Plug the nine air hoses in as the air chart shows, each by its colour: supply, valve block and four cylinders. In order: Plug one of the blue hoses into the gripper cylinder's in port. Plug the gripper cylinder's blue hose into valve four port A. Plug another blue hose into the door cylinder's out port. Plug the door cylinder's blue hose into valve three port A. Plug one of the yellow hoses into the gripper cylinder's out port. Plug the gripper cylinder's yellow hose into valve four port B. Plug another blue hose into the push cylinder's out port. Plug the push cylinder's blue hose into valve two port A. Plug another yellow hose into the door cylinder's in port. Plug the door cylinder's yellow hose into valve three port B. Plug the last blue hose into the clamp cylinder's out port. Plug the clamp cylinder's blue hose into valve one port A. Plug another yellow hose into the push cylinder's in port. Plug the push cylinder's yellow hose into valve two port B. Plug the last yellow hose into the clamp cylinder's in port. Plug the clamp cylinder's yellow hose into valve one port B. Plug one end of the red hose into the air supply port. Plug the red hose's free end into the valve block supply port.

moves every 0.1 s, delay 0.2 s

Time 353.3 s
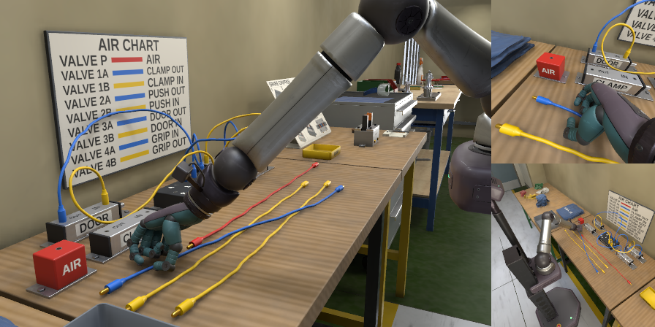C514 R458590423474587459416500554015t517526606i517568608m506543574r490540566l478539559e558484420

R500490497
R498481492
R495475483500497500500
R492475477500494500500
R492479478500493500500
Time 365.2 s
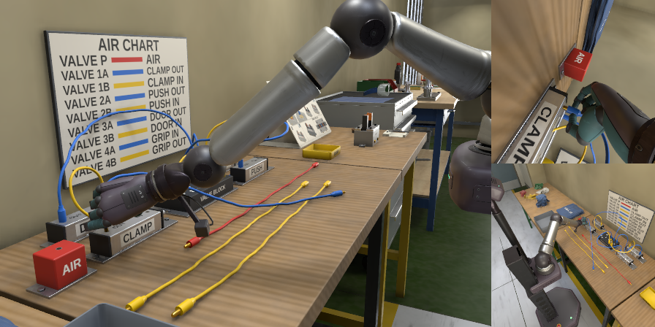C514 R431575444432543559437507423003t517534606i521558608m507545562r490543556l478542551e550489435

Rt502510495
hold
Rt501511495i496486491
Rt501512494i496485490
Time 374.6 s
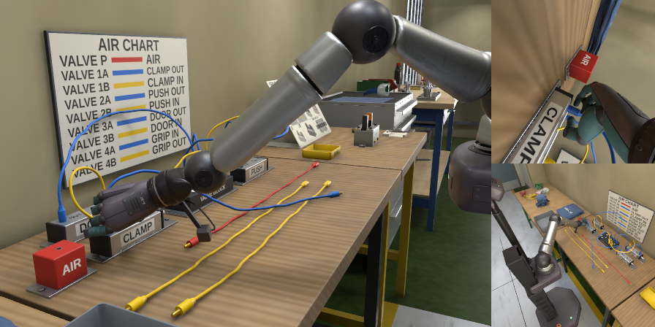C514 R432577445433541561437511423015t518525606i517568608m507543567r490542558l478541554e550491432

R504497499m500500502l500500502
R512491493m499500502
R522483485499499499500r500501501
R535474479499497494500r500501501l501500501
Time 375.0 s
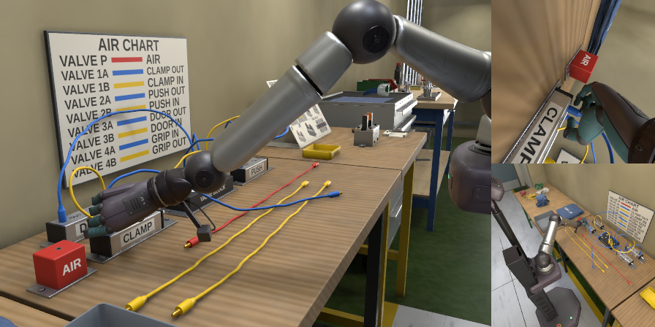C514 R433577444433541562437511423014t517526606i517568608m507543573r490539564l478540558e551490431

R545469479498495489500r500501501
R552467490498493485500
R556469505498492482500
R555473522498491481500l500499500
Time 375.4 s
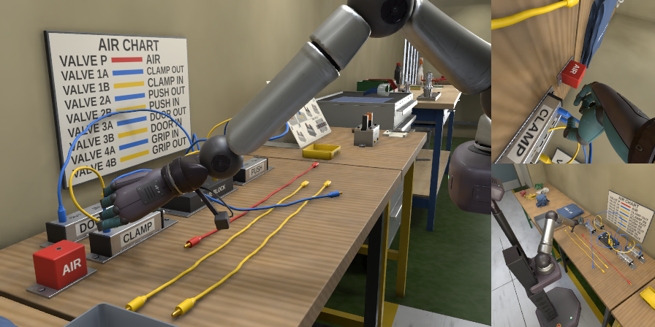C514 R445569437433547558441514420014t517526606i517568608m506543574r490540565l479540559e559473432

R554476533498491480500
R552477540498491481500
R551477542497491481500
R550477542497491481500e536481577
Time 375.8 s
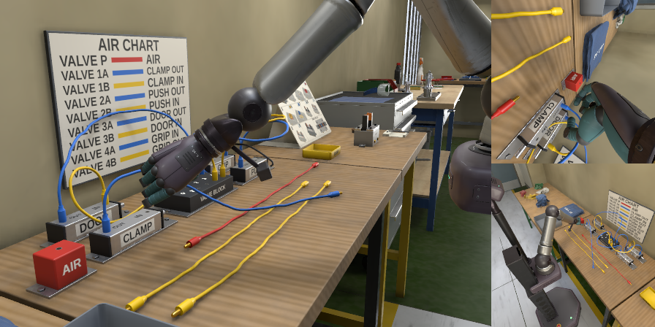C514 R464560444440563550454524414014t517526606i518568608m506543574r490540566l479539559e570456456

R550477543497491481500
R550478542497490481500
R551479543497490480500
R550479543498491480500
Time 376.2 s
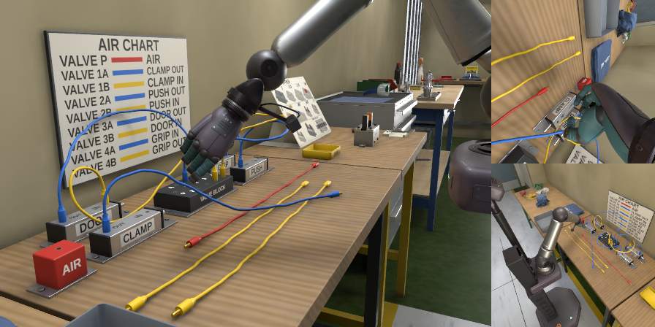C514 R480554456449575543468530410014t517526606i518568608m506543574r490540566l479539559e580450476

R550479543498491480500
R550480543497491481500
R550480543497491481500
R550481543497492480500e520496508
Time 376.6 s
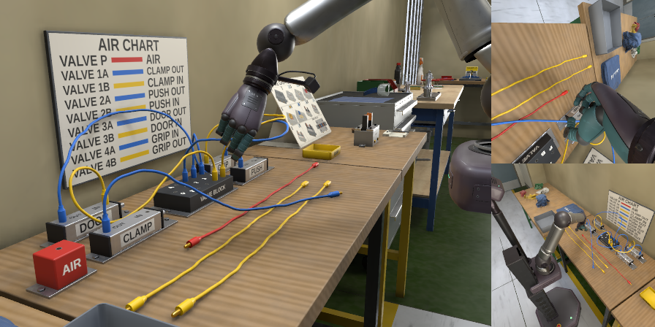C514 R498548470463586536486533407014t517526606i518568608m506543574r490540566l479539559e592447488

R550482543498491480500
R551487543498491480500
R552493543497491480500
R552502543497492480500
